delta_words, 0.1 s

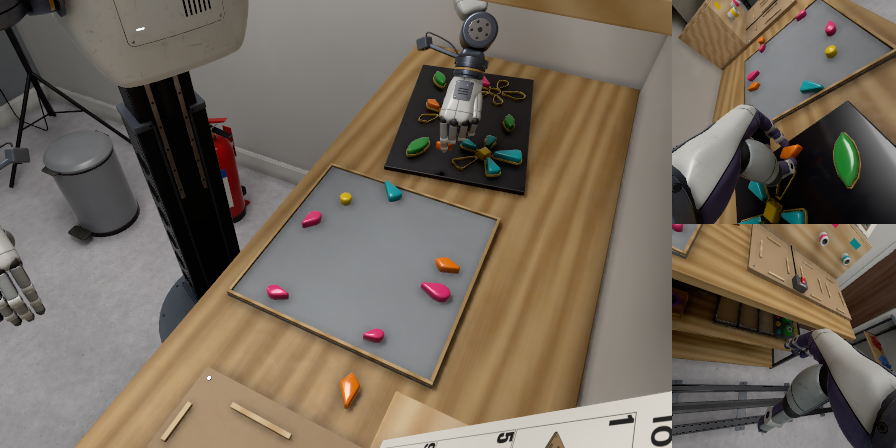R -509 639 476, 0 100 0, 60 0 -80, 96, tips 15 -12 123, 21 106 124, 4 106 125, -13 107 122, -28 104 102. L 224 655 852, 0 100 0, 33 0 94, 6, tips 15 -32 124, 15 -62 125, 7 -44 64, -10 -41 57, -21 -40 52. Base. Camera 724, -1 73 69, 100 2 0

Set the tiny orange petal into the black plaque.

R right 0 L right 23 away 54 ccw 1 close 6t500492498i501507498m500499498r499499499l500500500 B500500500
